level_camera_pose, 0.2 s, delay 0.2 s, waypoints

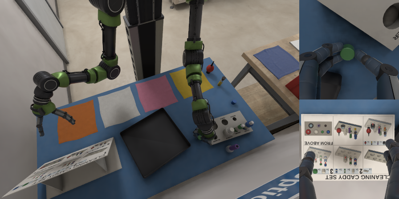R -476 681 214, 21 83 -51, 89 5 44, 126, tips 0 -75 146, 12 74 147, -12 74 147. L 285 891 204, 0 100 0, 69 0 -72, 19, tips 0 17 145, 12 -19 146, -12 -18 146. Base. Camera 1738, -2 88 47, 100 3 0
R381670303521583449589505544126t500500500i500500500m500500500 L571723301500600500569500428019t500500500i500500500m500500500 B500500500

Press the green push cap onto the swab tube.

R381670304521583449590504544126 L572707301499600500570500428004t500493498i500504499m500507498
